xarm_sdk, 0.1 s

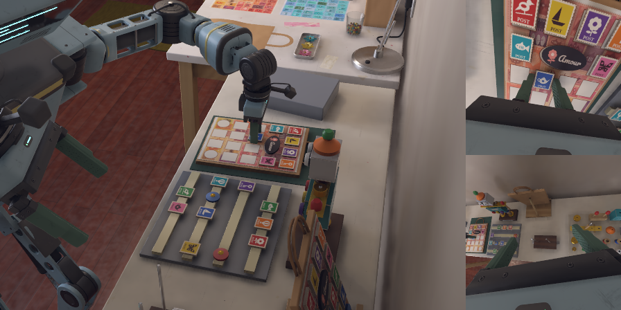R 610 -209 452, 54 36 -76, 50 -87 -5, 110. L 438 526 30, -2 1 -100, 32 -95 -1, 37. Base. Camera 1055 -569 951, -42 66 -62, 85 53 -1
right.set_servo_cartesian([609.5, -209.3, 452.1, -176.0, -40.5, 27.3])
right.set_gripper_position(850)
left.set_servo_cartesian([438.4, 525.9, 29.9, -179.4, 0.7, 18.8])
left.set_gripper_position(287)
base.move(0.0, 0.0, 0.0)

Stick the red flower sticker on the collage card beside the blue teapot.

right.set_servo_cartesian([609.8, -209.5, 452.0, -176.1, -40.5, 27.4])
left.set_servo_cartesian([438.8, 525.6, 38.4, -179.4, 0.7, 18.8])
